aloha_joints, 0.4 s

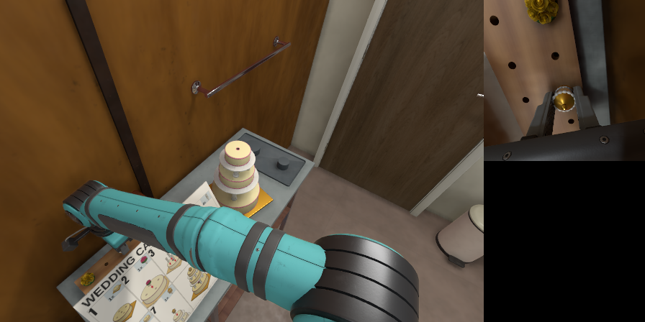R joints -7 19 96 0 66 96, 810 87 49, 0 0 -100, 100 0 0, 27. Camera 372 173 763, 35 -59 -72, -83 -56 6
[-0.116, 0.324, 1.670, 0.002, 1.145, 1.684, 0.25]

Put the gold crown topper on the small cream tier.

[-0.102, 0.282, 1.599, 0.001, 1.257, 1.671, 0.21]
